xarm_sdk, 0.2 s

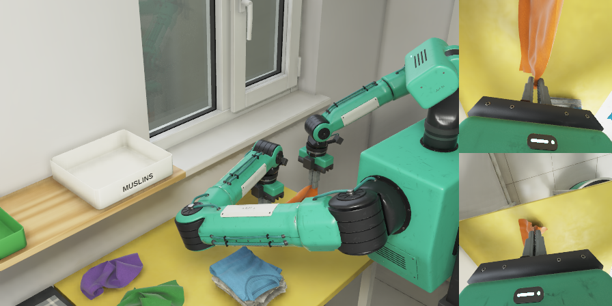R 548 -195 887, 0 0 -100, -100 0 0, 2. L 544 40 885, 0 1 -100, -100 0 0, 9. Base. Camera -458 1077 1907, 65 -58 -49, -67 -75 0
right.set_servo_cartesian([547.6, -195.1, 887.0, -180.0, 0.3, -89.7])
right.set_gripper_position(16)
left.set_servo_cartesian([543.8, 40.0, 885.4, -179.7, 0.7, -90.1])
left.set_gripper_position(72)
base.move(0.0, 0.0, 0.0)

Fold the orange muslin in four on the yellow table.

right.set_servo_cartesian([564.7, -189.7, 902.0, -180.0, 0.3, -89.8])
right.set_gripper_position(24)
left.set_servo_cartesian([561.6, 46.6, 901.6, -179.7, 0.6, -90.1])
left.set_gripper_position(39)
base.move(-0.1, 0.1, 0.0)
